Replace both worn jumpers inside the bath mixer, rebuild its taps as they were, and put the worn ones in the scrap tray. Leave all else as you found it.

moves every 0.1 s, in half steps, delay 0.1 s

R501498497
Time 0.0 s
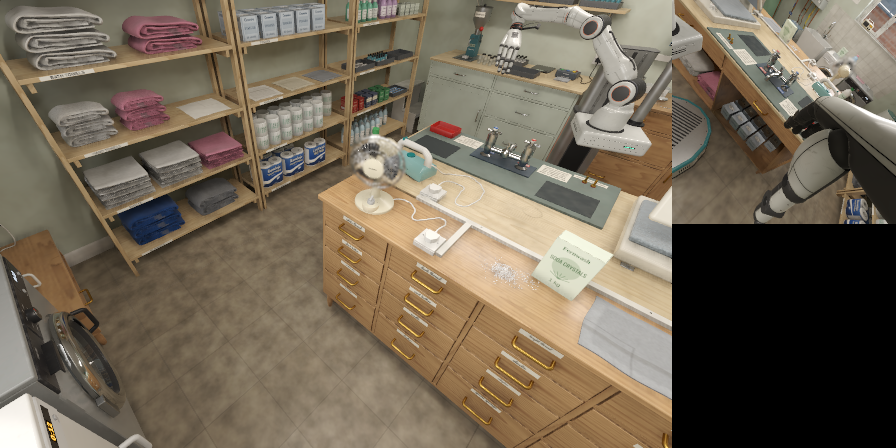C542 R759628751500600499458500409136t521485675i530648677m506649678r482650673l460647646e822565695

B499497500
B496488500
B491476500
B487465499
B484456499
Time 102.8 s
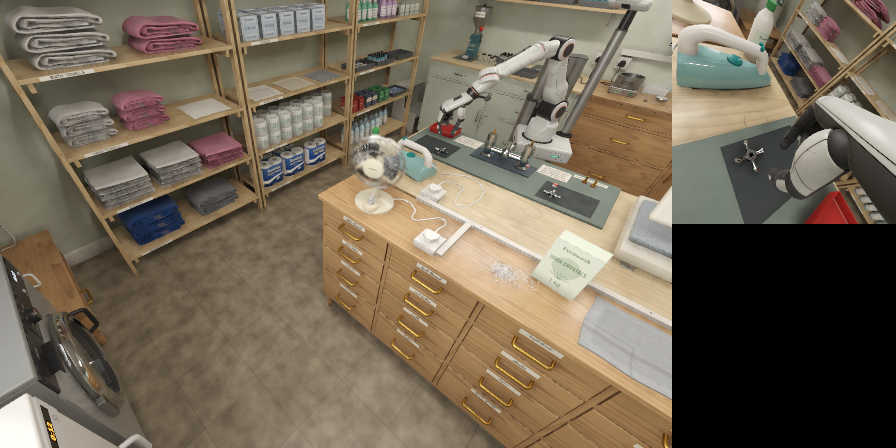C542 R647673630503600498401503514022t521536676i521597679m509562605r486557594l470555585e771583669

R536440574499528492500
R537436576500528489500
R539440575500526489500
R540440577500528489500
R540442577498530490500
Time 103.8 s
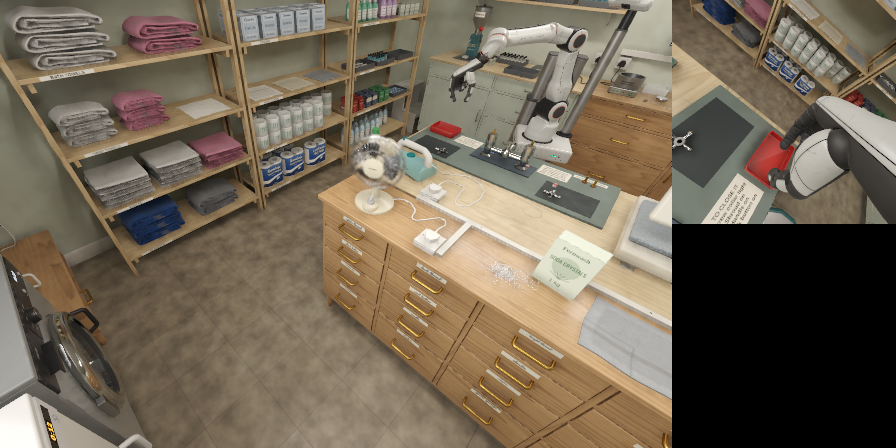C542 R668645668513598483425521563022t521536676i521597679m509562605r486557594l470555585e789576681

R538476556490532491500
R537476559488532492500
R537478559488532492500
R537478559489532489500
R537476559489532489500
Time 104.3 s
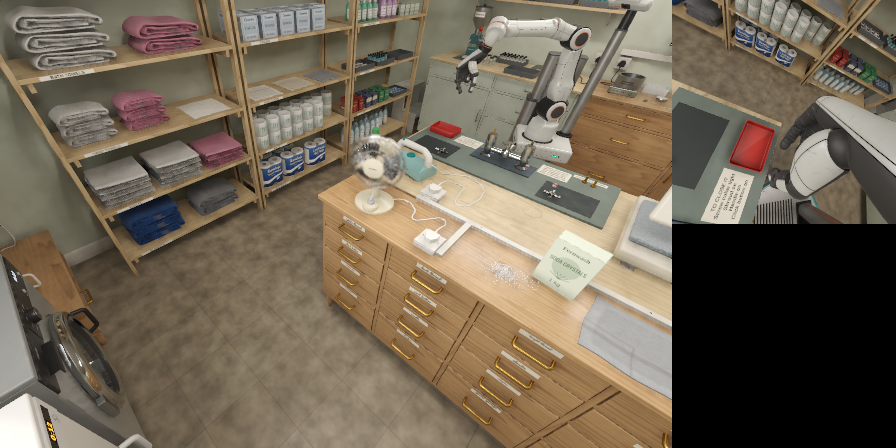C542 R678638683511594467449534579022t521536676i521597679m509562605r486557594l470555585e795575684

R537476559488532492500
R538476556488530492500
R538476556488530492500
R538476558490532491500
R538478558489532489500
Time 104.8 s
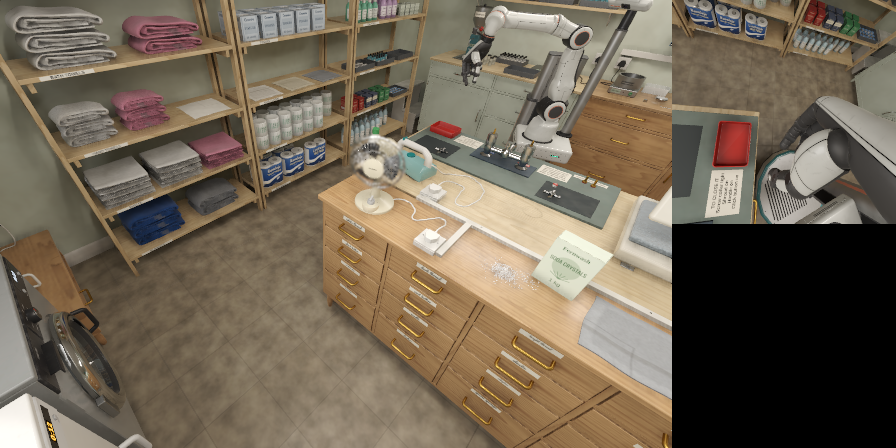C542 R687631698505588453476546585022t521536676i521597679m509562605r486557594l470555585e798574686

R538476556487532490500
R534478551488528492500
R532480547491526493500
R525486535493520494500
R515492520496512495500
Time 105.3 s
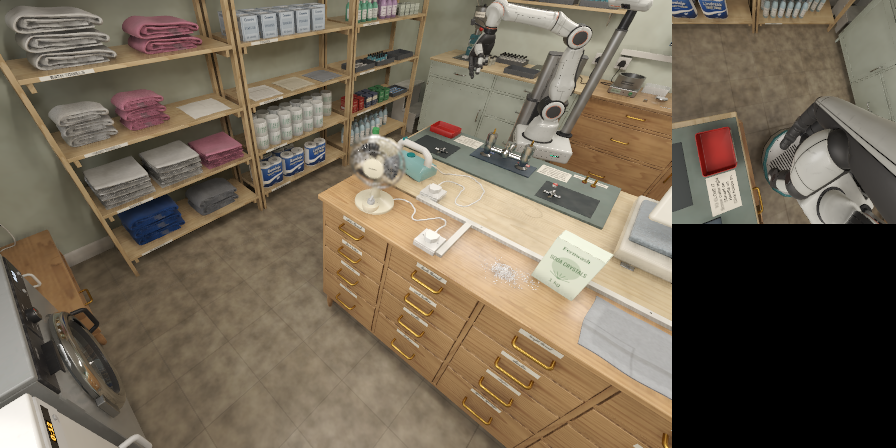C542 R696625711496582444503557582022t521536676i521597679m509562605r486557594l470555585e800574688

R505498507
R501500502
hold
R502500499
hold
R502498495
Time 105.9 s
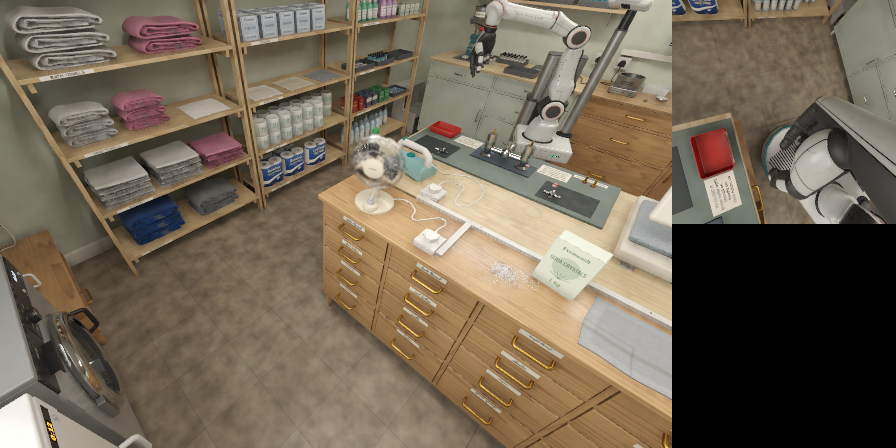C542 R697624713495582443506557582022t521536676i521597679m509562605r486557594l470555585e799574689

R503494490502496499500
R503488475503488501500
R504480455505480502500
R506474439508472503500
R506470431509468505500
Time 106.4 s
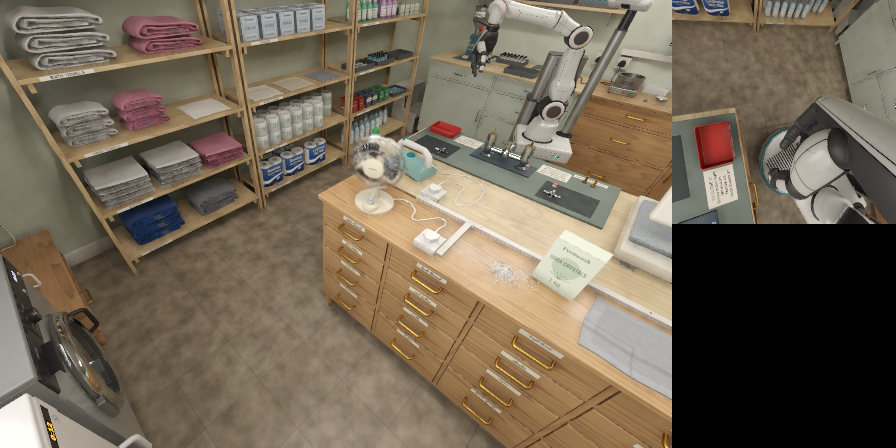C542 R698621706501584445497555584022t521536676i521597679m509562605r486557594l470555585e800574688

R506468429509468505500
R508468428509468505500
R506470429506466504500
R508468428506466504500
R508468430506468504500
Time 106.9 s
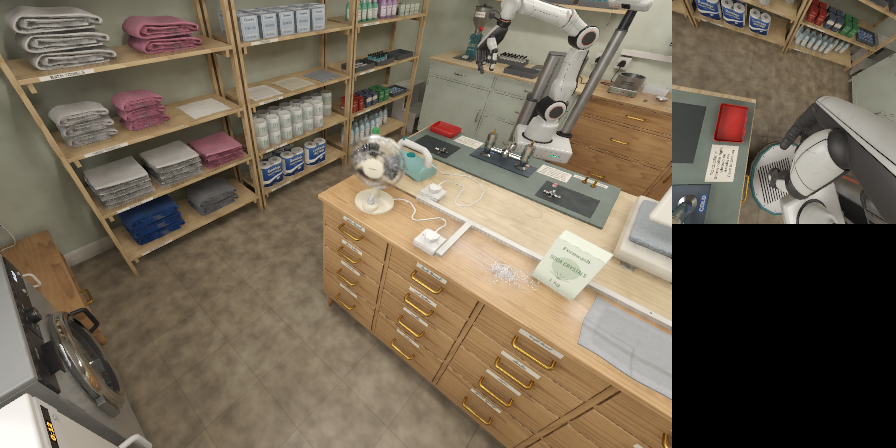C542 R700613687514588455468547582022t521536676i521597679m509562605r486557594l470555585e805573685

R508468428507466506500
R506470429507466506500
R508470428506468504500
R508470428506468504500
R508470428506466504500
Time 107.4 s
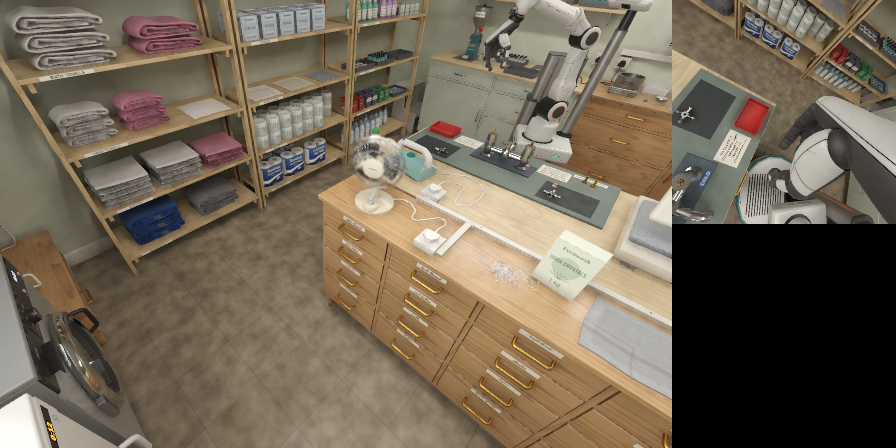C542 R702605668522592469441538571022t521536676i521597679m509562605r486557594l470555585e806573685

R508470430506468504500
R510470429506468504500
R515470431504468505500
R521472433503466507500
R526472438501466508500
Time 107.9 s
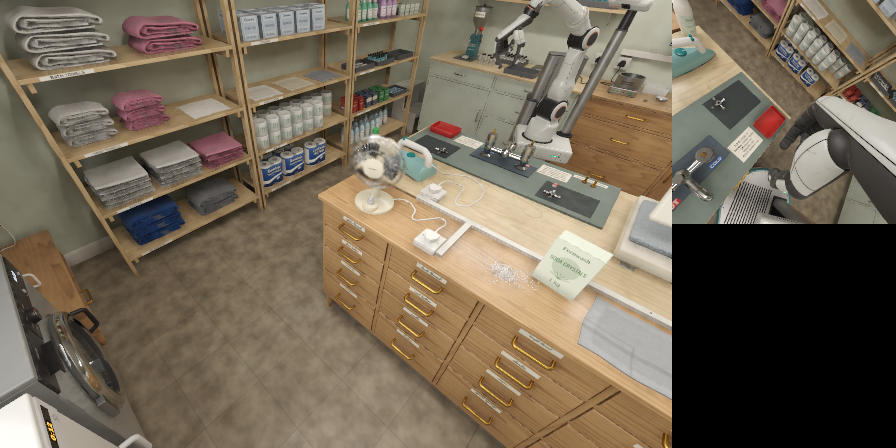C542 R705597649526595484420530551022t521536676i521597679m509562605r486557594l470555585e803574683

R532472440499466509500
R532474442499468507500
R535476443499468507500
R535476443497466510500
R535474443497466510500
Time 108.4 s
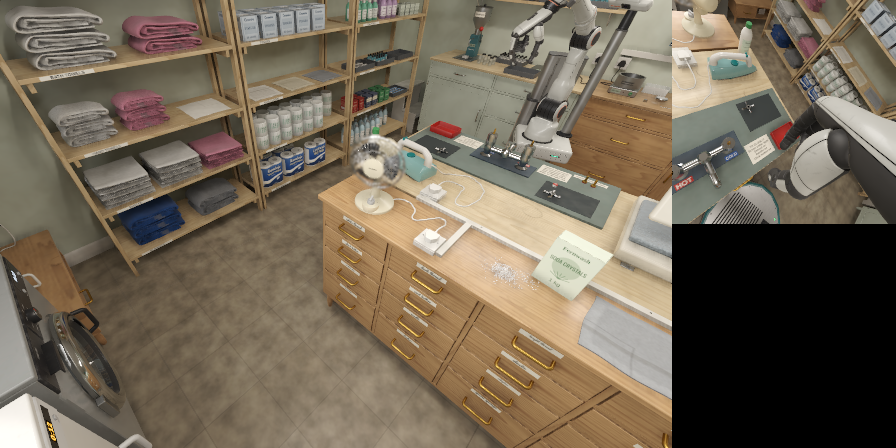C542 R713590633522597493405523523022t521536676i521597679m509562605r486557594l470555585e806573683

R535474443499466507500
R535476443499468507500
R535476443497468508500
R535474443497466508500
R533474443497466510500
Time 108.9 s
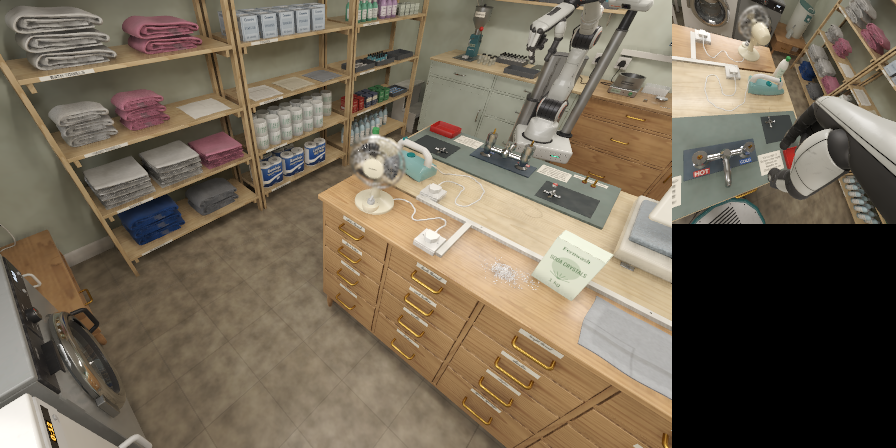C542 R722584617515599500401515492022t521536676i521597679m509562605r486557594l470555585e808573684

R535474443499466507500
R533478448499470507500
R527480455499474507500
R521484468497480503500
R512492482496488502500
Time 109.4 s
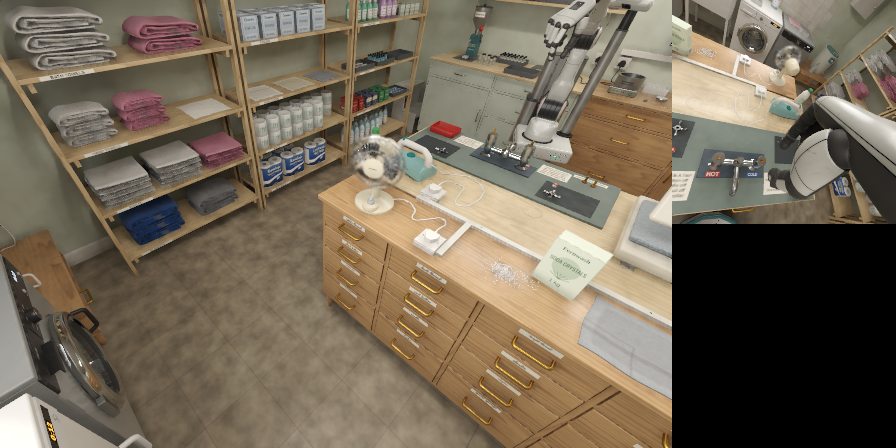C542 R730577603507600504407508464022t521536676i521597679m509562605r486557594l470555585e807573682

R504496494
hold
hold
hold
hold
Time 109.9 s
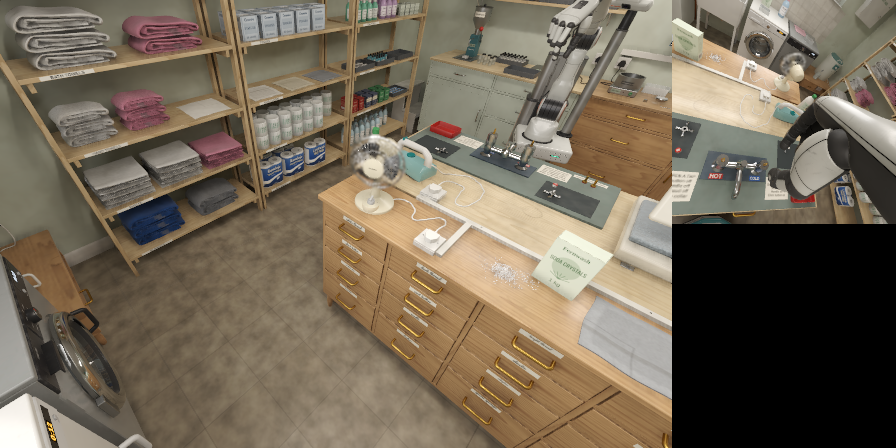C542 R731577601506600503408507461022t521536676i521597679m509562605r486557594l470555585e806573682

hold
R498500501
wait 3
R506500500500498500500
R513500495500496500500
R532500487502492499500
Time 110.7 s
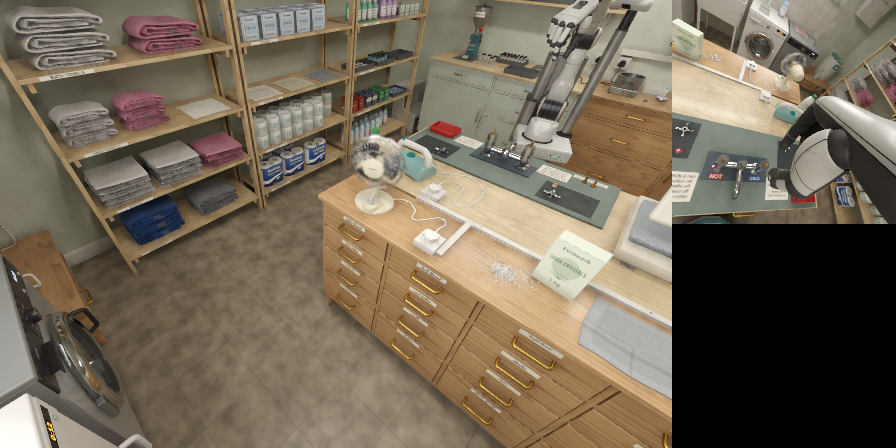C542 R732577601506600503408507460022t521536676i521597679m509562605r486557594l470555585e807573682

R551500477503488497500
R569502468503484497500
R582502463503482497500
R589502460505480496500
R589502460504480494500
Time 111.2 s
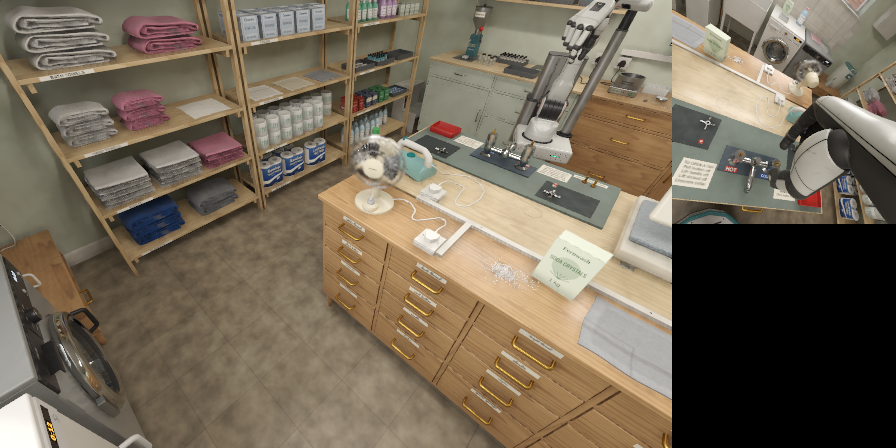C542 R747577594508600506414510450022t521536676i521597679m509562605r486557594l470555585e808573683

R590502457504480494500
R590502457502480495500
R592502456501478493500
R591502459503478492500
R589502458503480492500
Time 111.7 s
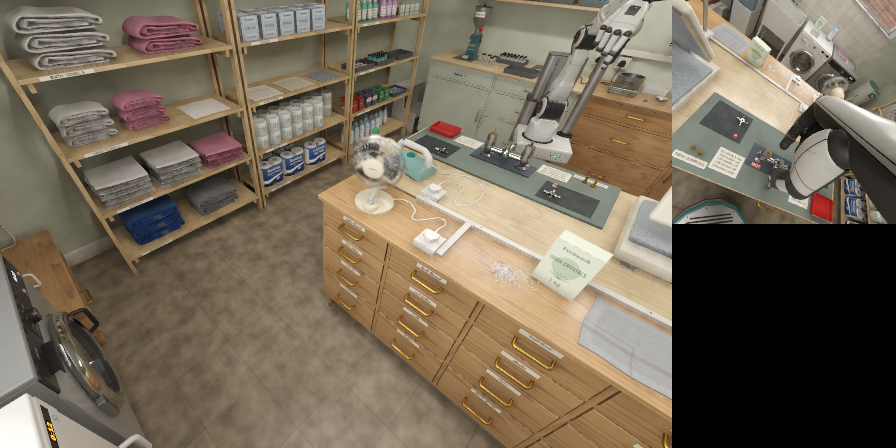C542 R773578582509599512426514434022t521536676i521597679m509562605r486557594l470555585e808574679

R589502458503480492500
R590502457504480494500
R590502457504480494500
R593502458503478492500
R591502459501478493500
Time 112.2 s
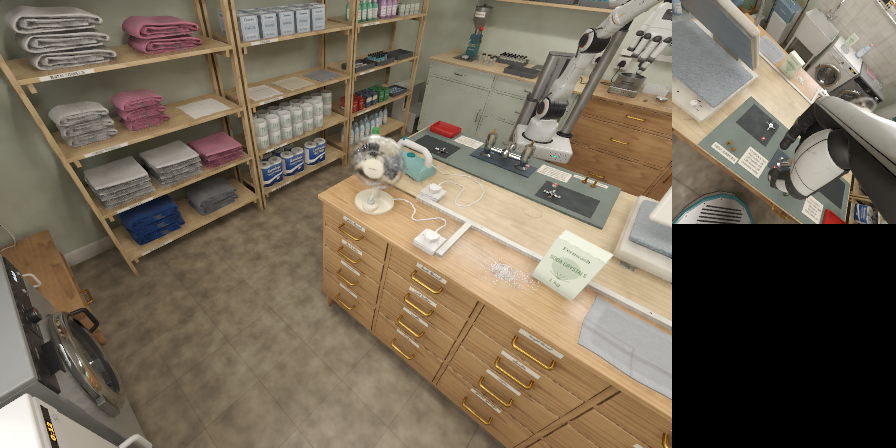C542 R798579570510598518440520422022t521536676i521597679m509562605r486557594l470555585e809575667

R587502458501480493500
R579502461504482494500
R567502469502484495500
R551502477502488495500
R528498489500494496500
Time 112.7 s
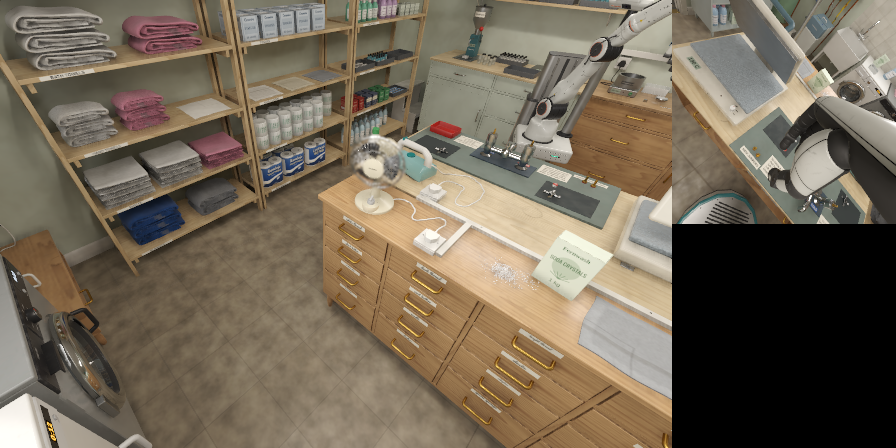C542 R821580559509597523456525413022t521536676i521597679m509562605r486557594l470555585e814581650

R512498493
hold
hold
hold
hold
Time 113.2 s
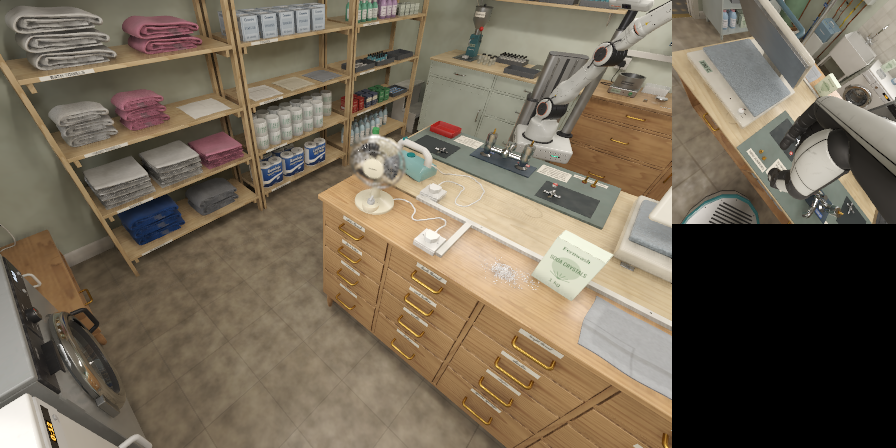C542 R825580557510597523459526412022t521536676i521597679m509562605r486557594l470555585e816584644

hold
R495496504
hold
hold
hold
R493500503
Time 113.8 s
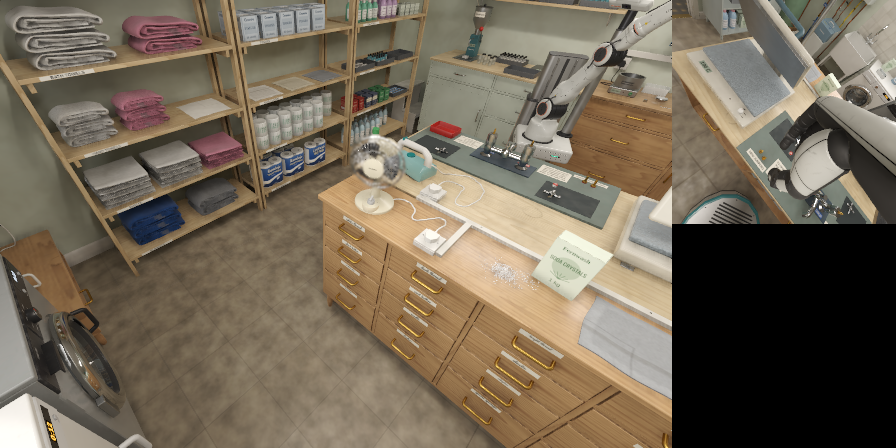C542 R825579557511597523459526412022t521536676i521597679m509562605r486557594l470555585e816584644

R482500503
R462500507503498501500
R441502509503498503500
R420504511504500505500
R404506517504500505500
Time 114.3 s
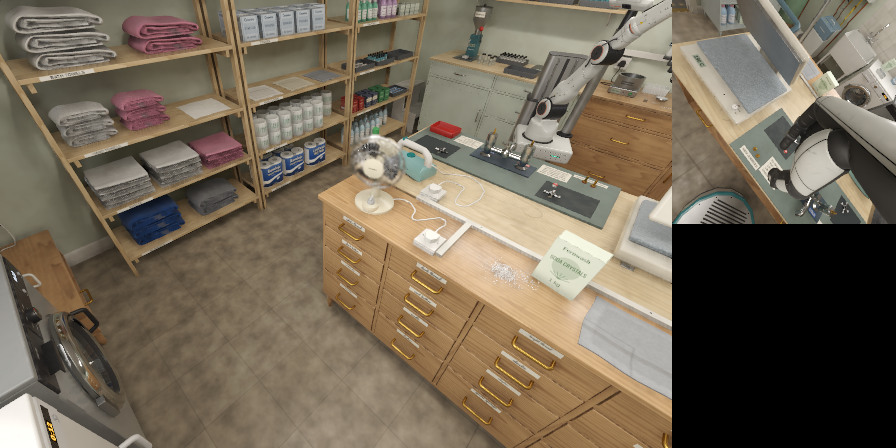C542 R815580558509596526460527413022t521536676i521597679m509562605r486557594l470555585e813583646

R395508523504500505500
R395508528504502505500
R396510531
R396510536503500503500
R396512542504500505500
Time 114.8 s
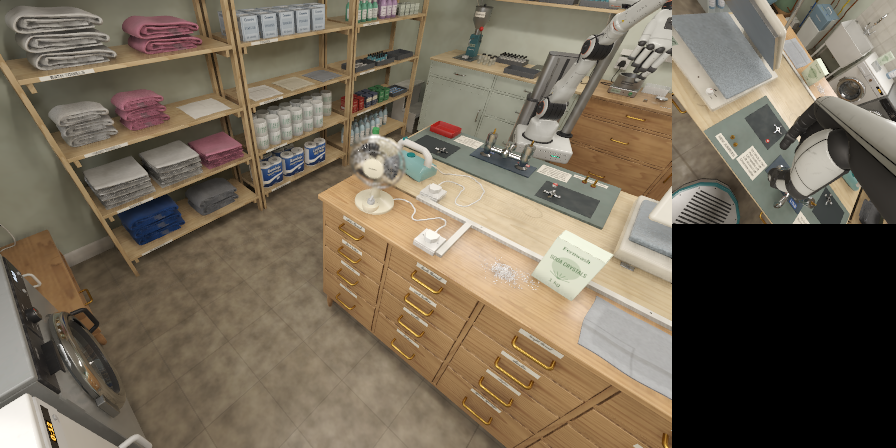C542 R786583565507595529459530414022t521536676i521597679m509562605r486557594l470555585e805579654

R399514543502502506500
R400514547
R404514550501504502500
R403514554
R403516554501504502500
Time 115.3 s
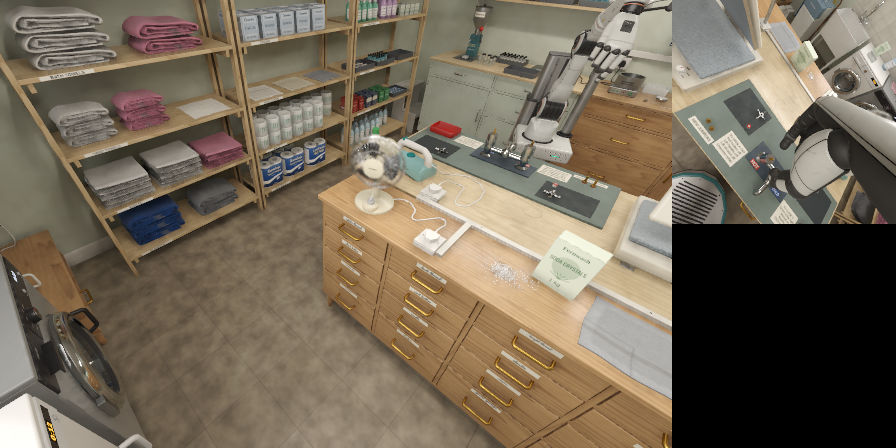C542 R759588578506595531456531415022t521536676i521597679m509562605r486557594l470555585e800576664

R406516555499506503500
R405518558498506501500
R407516559498508501500
R407516557497508503500
R407516557497510503500
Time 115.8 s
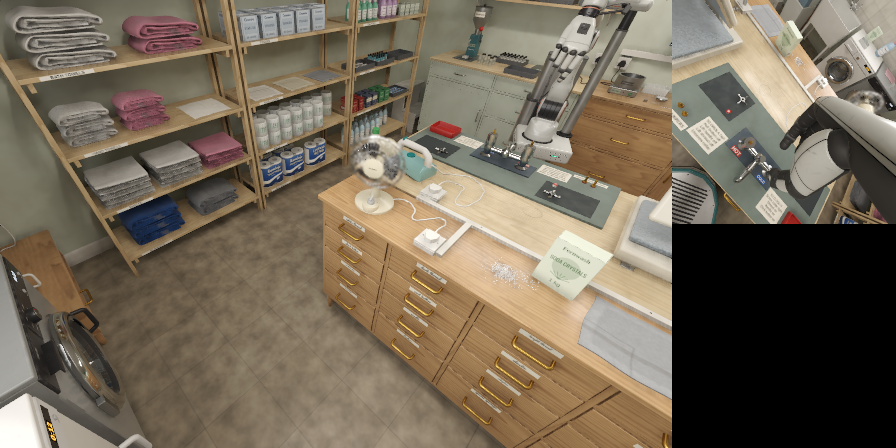C542 R733593593509595529452530418022t521536676i521597679m509562605r486557594l470555585e797575670

R407514559496510502500
R406516560496510502500
R408514561494512502500
R409512563494512502500
R413512561496512502500
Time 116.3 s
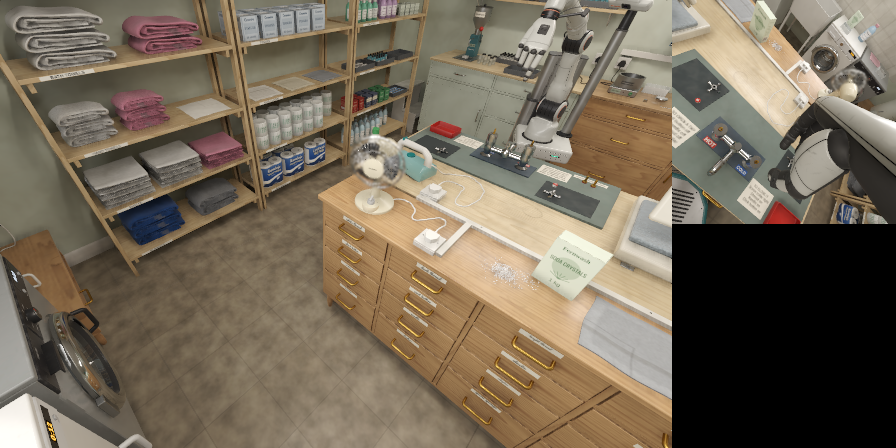C542 R707597609511597523443526422022t521536676i521597679m509562605r486557594l470555585e791576673

R413514561497512503500
R410514566495512504500
R414512569494512502500
R417514572494512502500
R420516575495514504500
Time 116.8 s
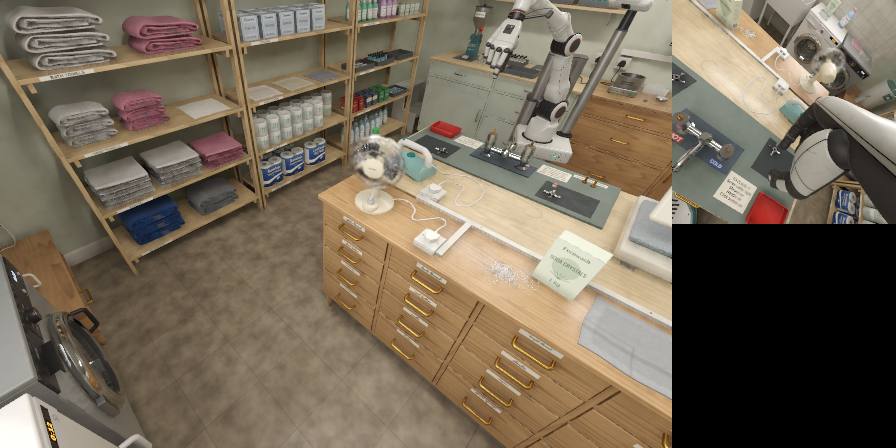C542 R682601627513598517435521427022t521536676i521597679m509562605r486557594l470555585e780579674

R424514578495514504500
R426514579497512503500
R429516580497512503500
R432520583495512504500
R436520588496514506500
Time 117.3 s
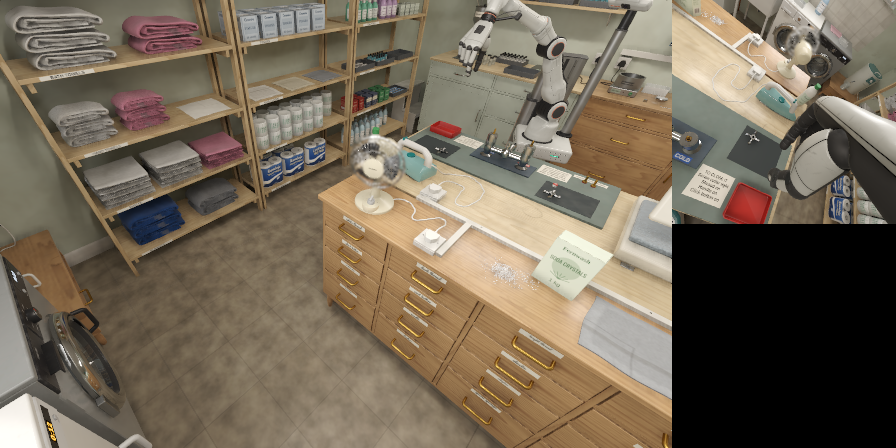C542 R661606649513599511426517435022t521536676i521597679m509562605r486557594l470555585e767584678

R441518589498512505500
R444518592497512503500
R449522594497512503500
R454524599498512505500
R459522596496512506500
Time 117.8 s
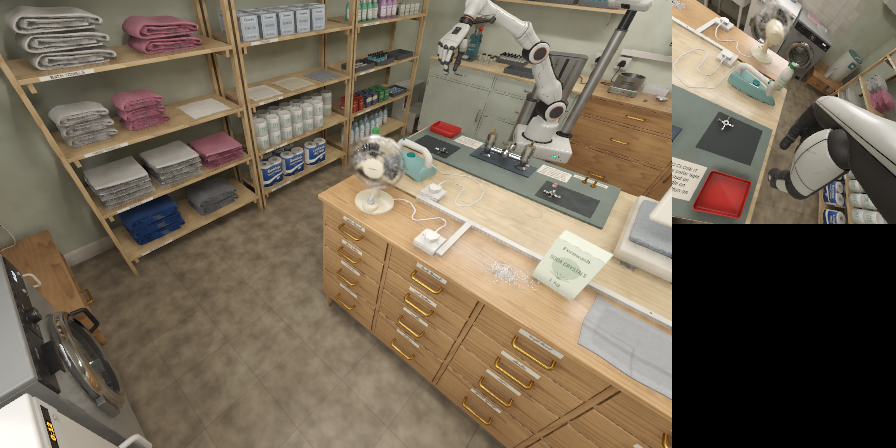C542 R645612674511599506418512444022t521536676i521597679m509562605r486557594l470555585e755592687

R464522597498512505500
R467524600497512503500
R470526601497512503500
R475526599498512505500
R481522592498510505500
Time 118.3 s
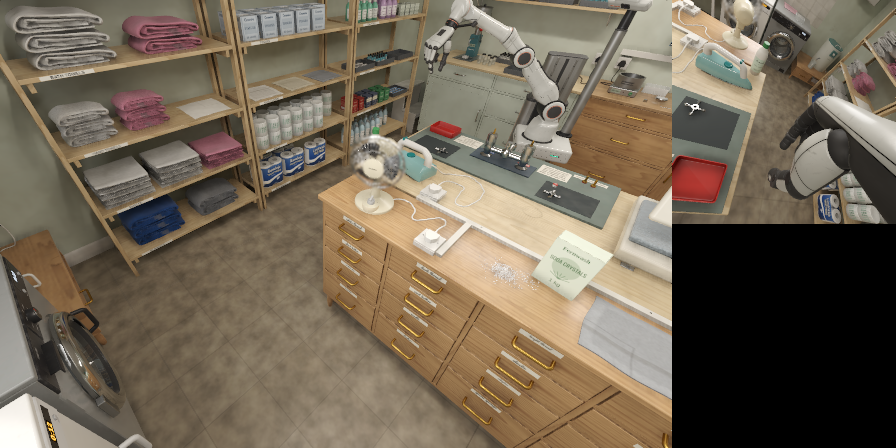C542 R635620702508600501412507453022t521536676i521597679m509562605r486557594l470555585e747600699

R488518578500508504500
R492516559501506502500
R497508536501504502500
R500504517
R502498506501502502500
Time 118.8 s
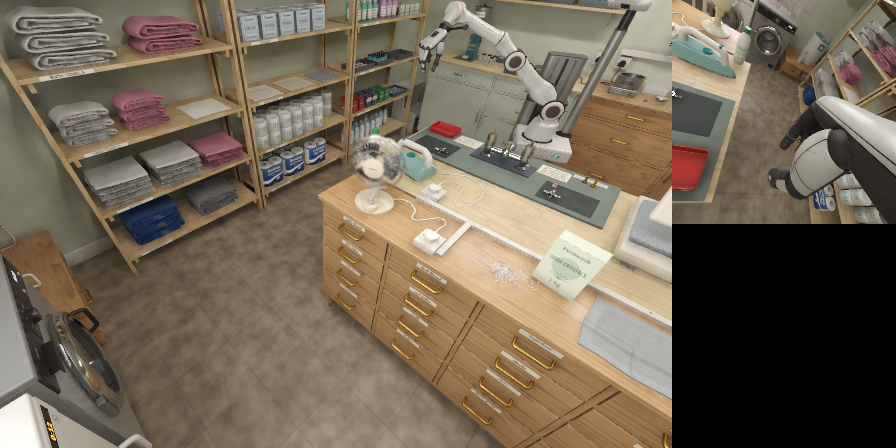C542 R632624719505600499409504458022t521536676i521597679m509562605r486557594l470555585e743607707

hold
hold
hold
R503500497
hold
R503500501
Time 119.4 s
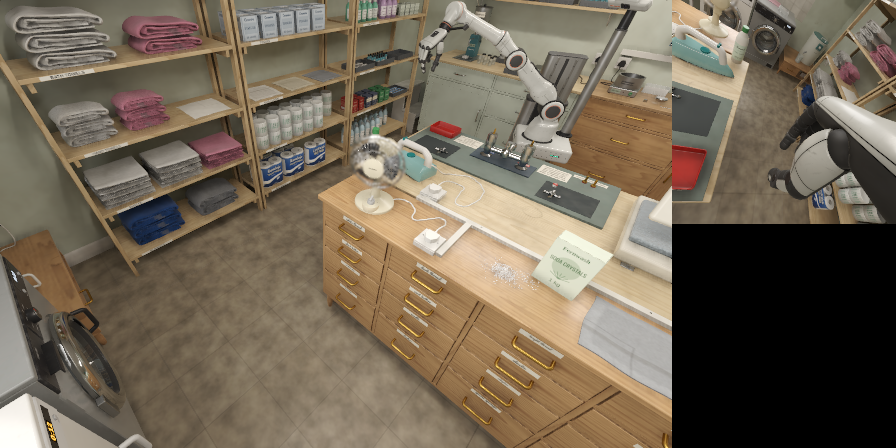C542 R632624719505600499409504459022t521536676i521597679m509562605r486557594l470555585e744605707

R499502507
R495510519504502500500
R490520534507504501500
R489530552508506503500
R485540571510508504500
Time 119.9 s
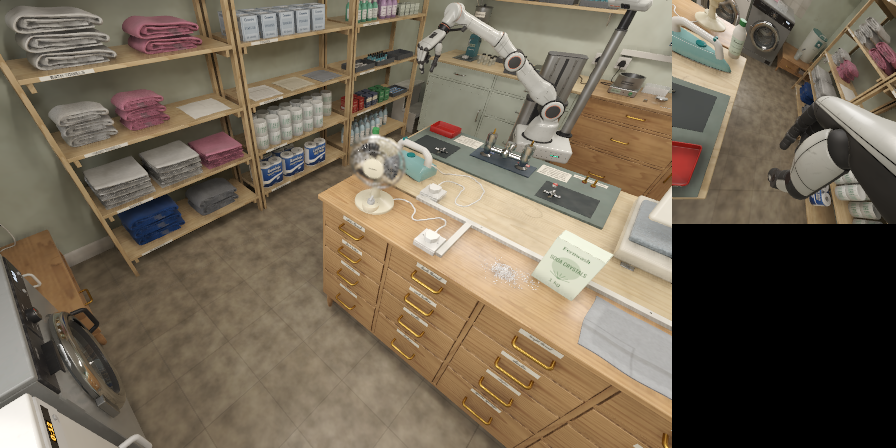C542 R631627724504600502408505460022t521536676i521597679m509562605r486557594l470555585e743608709

R483546580513508506500
R483548587516508507500
R486550588516508507500
R489548591516510507500
R492548592517510506500
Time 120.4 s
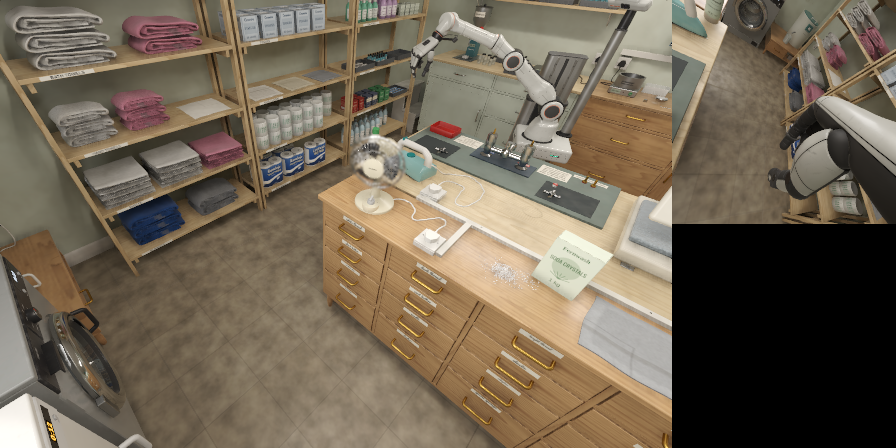C542 R626640746501599513405505468022t521536676i521597679m509562605r486557594l470555585e744608713

R496548592517508506500
R499546589517508506500
R502546590517508506500
R506546590517508506500
R510548589517508506500
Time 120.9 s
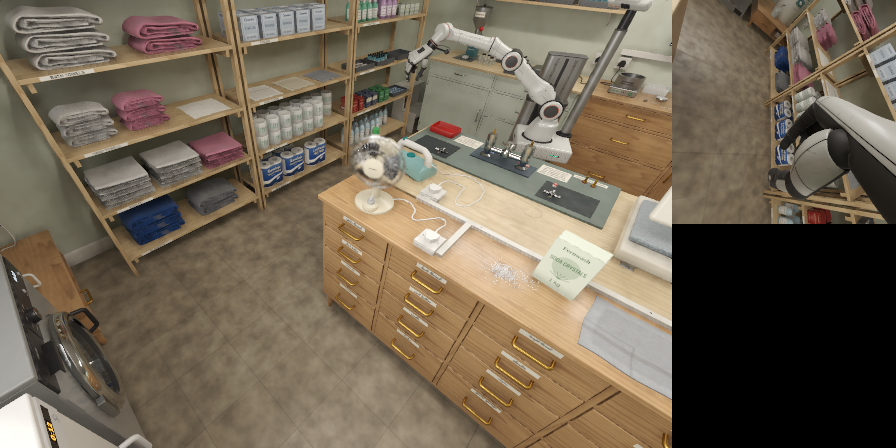C542 R625653772499596527403506476022t521536676i521597679m509562605r486557594l470555585e746609719

R512548588517508506500
R516546588517508506500
R520546587519506505500
R524548587519506503500
R526548585519506503500
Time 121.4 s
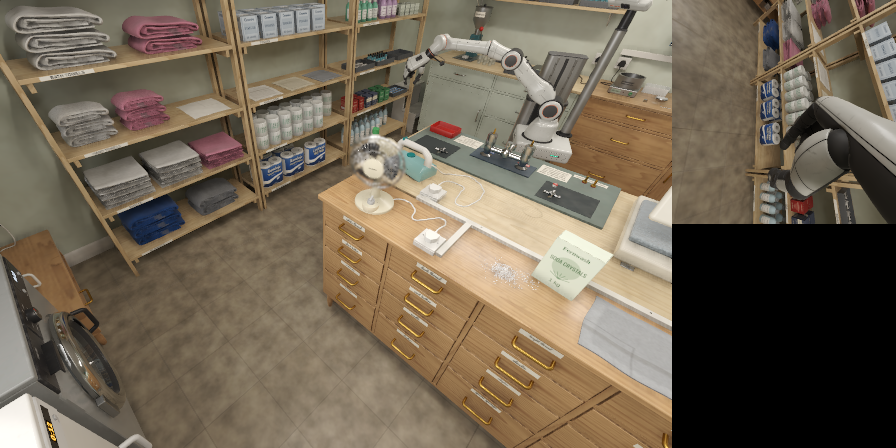C542 R629667798498591542401505484022t521536676i521597679m509562605r486557594l470555585e749610724

R528548586519508505500
R532550584519506505500
R536552583519506503500
R537554580520506503500
R539556579520506503500
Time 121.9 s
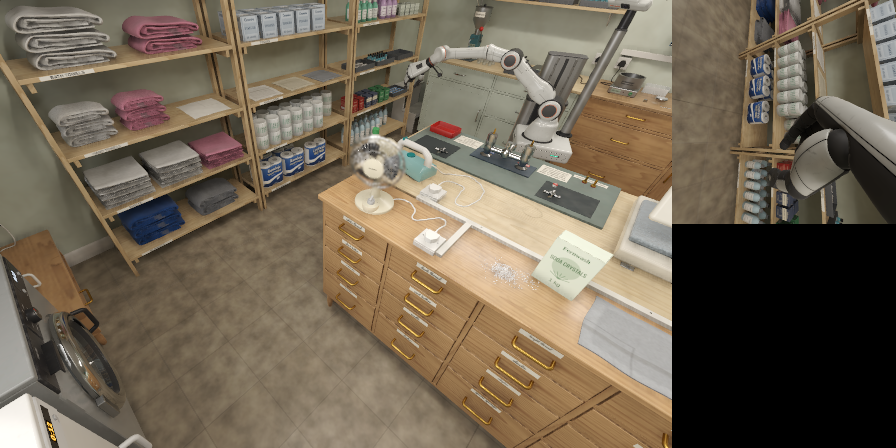C542 R637681822499583555400504491022t521536676i521597679m509562605r486557594l470555585e752611730

R539558575520504503500
R537562571520504503500
R539568569520504501500
R539574564522502500500
R537578560522502502500
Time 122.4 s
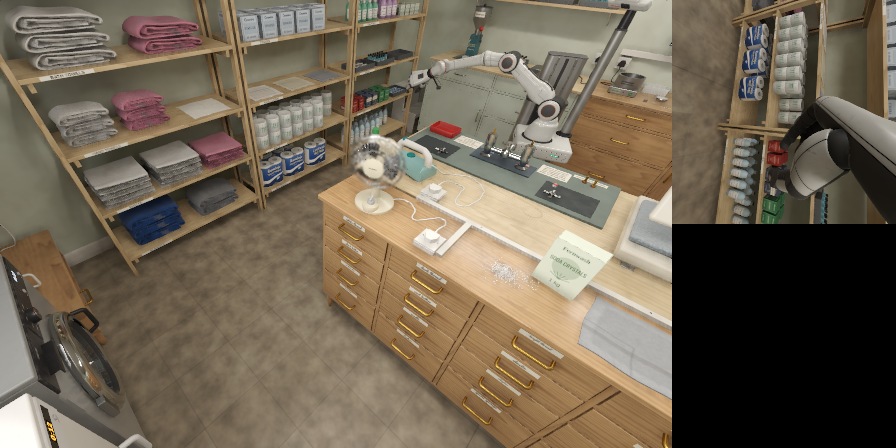C542 R648697844500573569400504497022t521536676i521597679m509562605r486557594l470555585e753616737

R537582554520502503500
R537584550520500501500
R538590545522498500500
R537594539522498500500
R541594533522498500500
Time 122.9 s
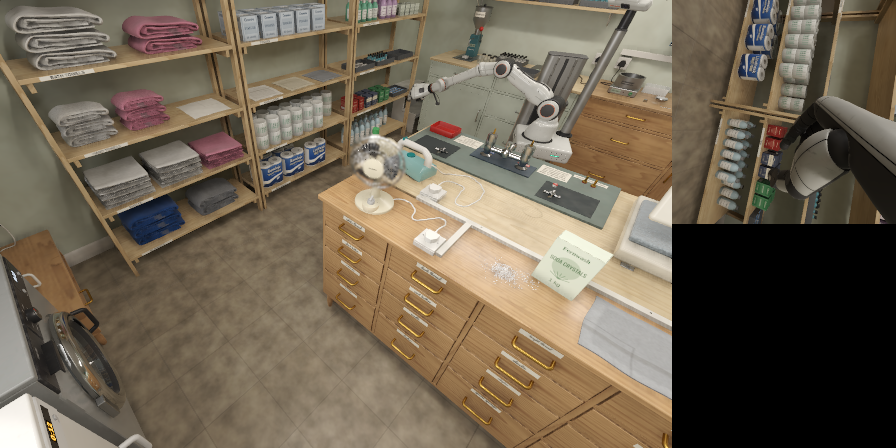C542 R658720860501559581400504498022t521536676i521597679m509562605r486557594l470555585e753628744

R542596524522498500500
R544598517522498500500
R546602512522496500500
R549598504522494500500
R552596496520494501500
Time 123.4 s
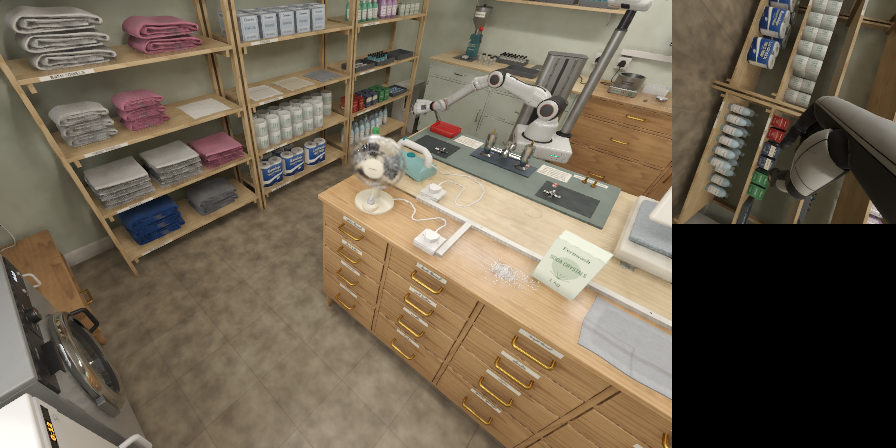C542 R669746867499543591400505497022t521536676i521597679m509562605r486557594l470555585e753645752

R551594488520494501500
R553592483520494501500
R553584476519494499500
R548570474517496500500
R540558475513496499500
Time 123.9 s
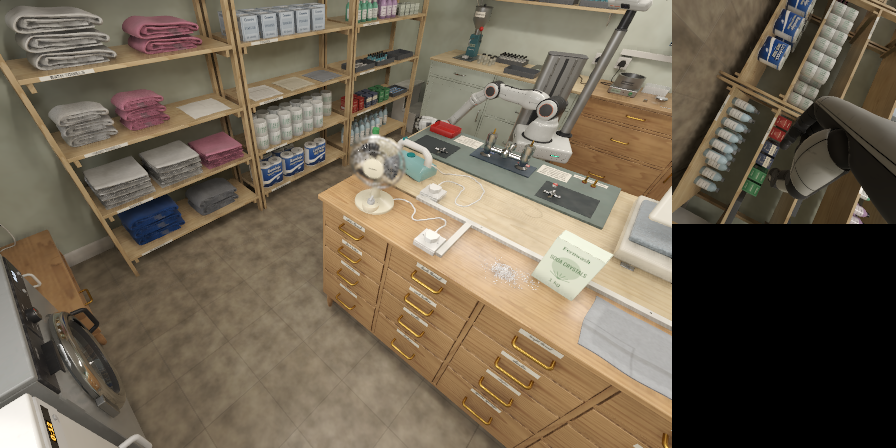C542 R683770864493526596401505492022t521536676i521597679m509562605r486557594l470555585e756663756

R527538481508498499500
R514518488504498500500
R507506495
R504502498502500499500
hold
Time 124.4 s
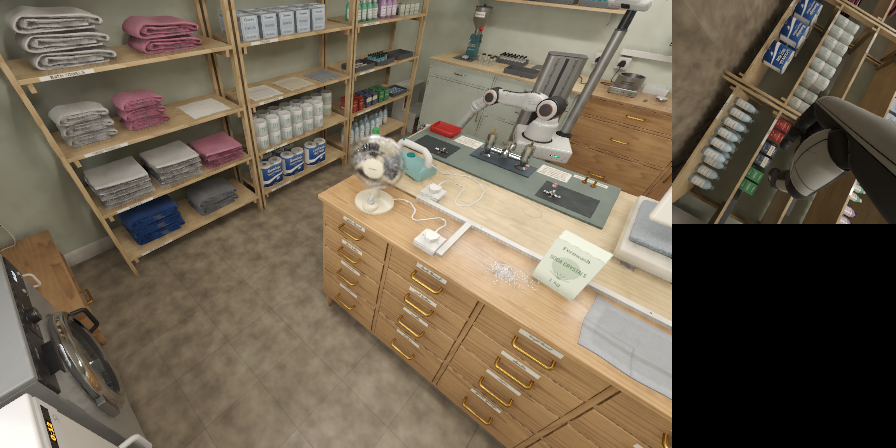C542 R689780860491519598401506489022t521536676i521597679m509562605r486557594l470555585e758672757

hold
hold
hold
hold
R502496495
hold
